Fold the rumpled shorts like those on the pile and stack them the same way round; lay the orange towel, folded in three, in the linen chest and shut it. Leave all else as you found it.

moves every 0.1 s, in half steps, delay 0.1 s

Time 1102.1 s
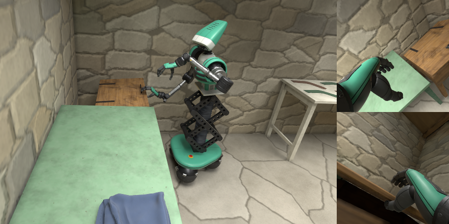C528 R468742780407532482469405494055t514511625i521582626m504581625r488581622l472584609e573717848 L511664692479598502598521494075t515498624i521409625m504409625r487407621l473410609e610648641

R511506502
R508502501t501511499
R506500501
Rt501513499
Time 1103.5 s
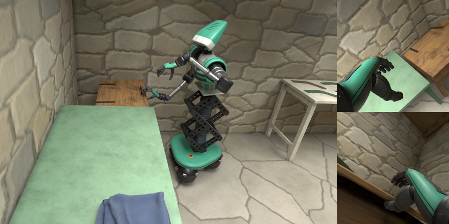C528 R471746780407532482468405493055t514511625i521582626m504581625r488581622l472584609e574718847 L511664692479598501598521494075t515498624i521409625m504409625r487407621l473410609e610648641

R503500498t503517498
hold
R504500499
R504500499
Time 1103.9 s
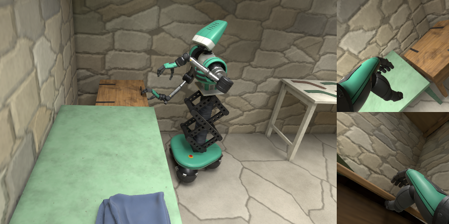C528 R471747780407532481468405493053t514513624i521582626m504581625r488581622l472584609e574718847 L511664692479598501598521494075t515498624i521409625m504409625r487407621l473410609e610648641

R504500499
R504498499499500498500t504515499
R504500499
R504500499
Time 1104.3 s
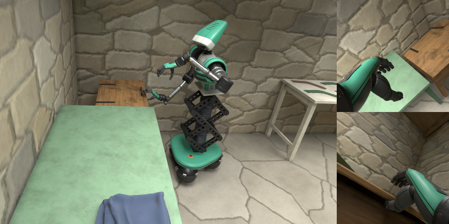C528 R471748780407532481468405494053t514513624i521582626m504581625r488581622l472584609e573718846 L511664692479598501598521494075t515498624i521409625m504409625r487407621l473410609e610648641

R505500497
R505502497t504512498
R503504498
R502496499t505510499
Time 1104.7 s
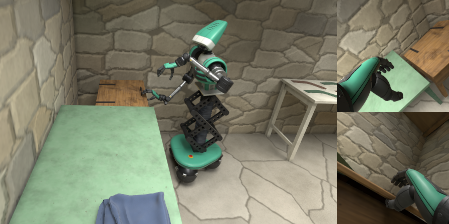C528 R471749780407532481468405494050t514516624i521582626m504581625r488581622l472584609e573718846 L511664692479598501598521494075t515498624i521409625m504409625r487407621l473410609e610648641

Rt505508499
Rt505508499
Rt505508499
Rt505507499
hold
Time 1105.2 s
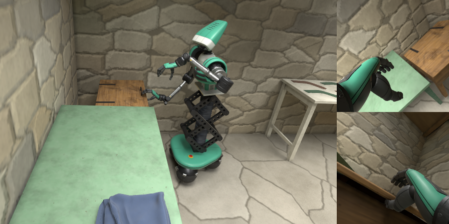C528 R471749780407532481468405494052t515514624i521582626m504581625r488581622l472584609e573718846 L511664692479598501598521494075t515498624i521409625m504409625r487407621l473410609e610648641

R506498498t505507499
R509498499
R512498499t506507500
R513498498t505507500
R513498498t505506500
R514500500
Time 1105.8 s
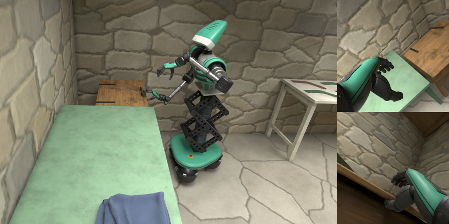C528 R471748780407532481469405494053t516513624i521582626m504581625r488581622l472584609e574718847 L511664692479598501598521494075t515498624i521409625m504409625r487407621l473410609e610648641

R514500500
R514500500
R513500501t502506499
R513500501
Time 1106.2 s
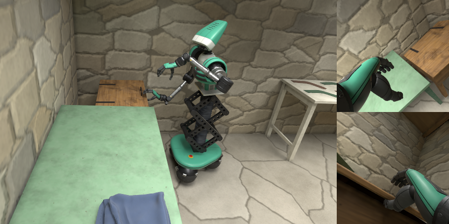C528 R473748780407532481469405494053t517513625i521582626m504581625r488581622l472584609e574718847 L511664692479598502598521494075t515498624i521409625m504409625r487407621l473410609e610648641

R513500501
Rt500506500
R510500500
R511500502t499506500
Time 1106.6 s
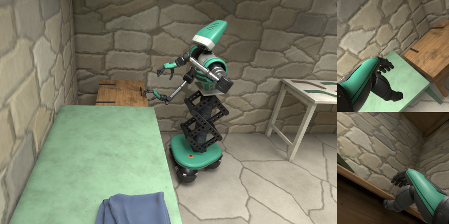C528 R474749780407532481469405494054t518512624i521582626m504581625r488581622l472584609e575718847 L511664692479598502598521494075t515498624i521409625m504409625r487407621l473410609e610648641

hold
R508498501t499511499
Rt499515499
R507498503t499517499
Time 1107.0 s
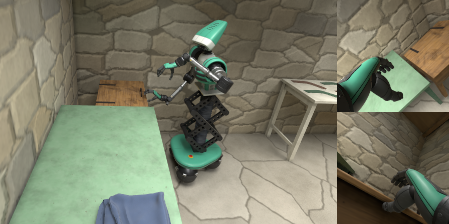C528 R475749780407532481468405494061t517505625i521582626m504581625r488581622l472584609e576718848 L511664692479598502598521494075t515498624i521409625m504409625r487407621l473410609e610648641

R507498503t499519498
Rt499520498
Rt499520498
Rt499518498
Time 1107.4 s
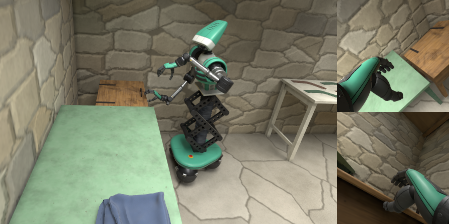C528 R476749780407533481468406494058t515509624i521582626m504581625r488581622l472584609e576718848 L511664692479598502598521494075t515498624i521409625m504409625r487407621l473410609e610648641

hold
R501498502t499507500i500505500m500505500r500506500l500505500
R511498505t499500501i500510500m500511500r500511500l501507499
R526494509502500499500t499491502i500515500m500516500r500516500l501510497
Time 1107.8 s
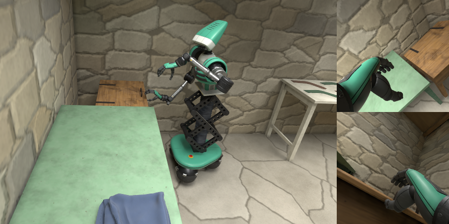C528 R477749780408533481467406494053t515514624i521583626m504582625r488583622l472586610e577718849 L511664692479598502598521494075t515498624i521409625m504409625r487407621l473410609e610648641

R544490511502500496500t500483502i500515500m500518500r500516500l500510496
R545482512501500492500t501476499i500511500m500515500r500514499l499514493
R535468512504500488500t501482497i500507499
R524454510504500485500i500505499r500505500
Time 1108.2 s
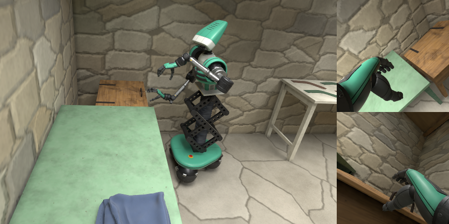C528 R484747782409536482465407493089t514498626i521601626m504602625r488602622l473598606e583716854 L511664692479598502598521494075t515498624i521409625m504409625r487407621l473410609e610648641

R519448509502500486500r500502500l499504498
R515446507504500488500
R512446506504500488500
R510446508502500486500
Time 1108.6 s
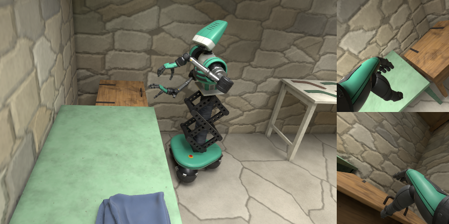C528 R488736784413546483455411491096t515488623i521604625m504606625r487607622l472603603e590712861 L511664692479598502598521494075t515498624i521409625m504409625r487407621l473410609e610648641

R509444506502500486500e529492507
R506444505502500486500
R503444505502500486500
R502450503502500489500
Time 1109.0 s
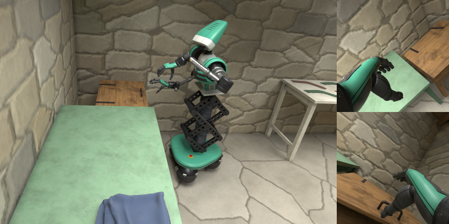C528 R491725785419556484445417489096t515488623i521604625m504606625r487607622l472604602e596710863 L511664692479598502598521494075t515498624i521409625m504409625r487407621l473410609e610648641

R501460502501500492500
R498476501501500494500
R500490500
hold
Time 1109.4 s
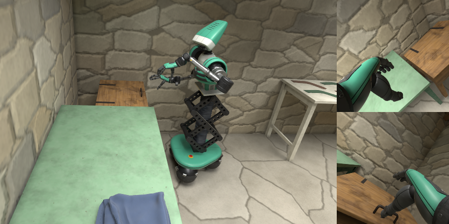C528 R491717786423562484440421488096t515488623i521604625m504606625r487607622l472604602e595709865 L511664692479598502598521494075t515498624i521409625m504409625r487407621l473410609e610648641

hold
R500500500
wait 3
R500500503
hold
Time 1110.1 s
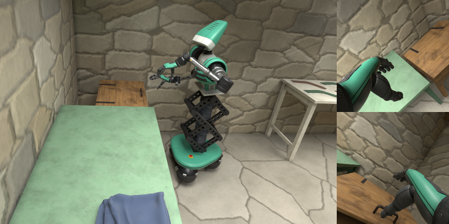C528 R491716786423562484439421488096t515488623i521604625m504606625r487607622l472604602e595709865 L511664692479598502598521494075t515498624i521409625m504409625r487407621l473410609e610648641

hold
hold
hold
hold
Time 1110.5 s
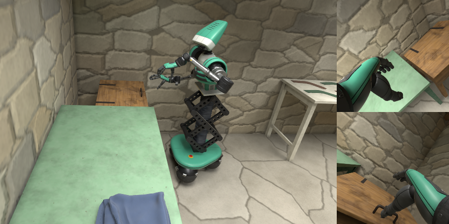C528 R491716786423562484439421488096t515488623i521604625m504606625r487607622l472604602e595709865 L511664692479598502598521494075t515498624i521409625m504409625r487407621l473410609e610648641

hold
hold
hold
hold
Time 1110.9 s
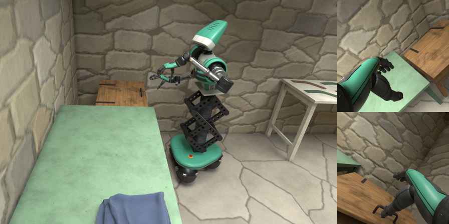C528 R491716786423562484439421488096t515488623i521604625m504606625r487607622l472604602e595709865 L511664692479598502598521494075t515498624i521409625m504409625r487407621l473410609e610648641

done
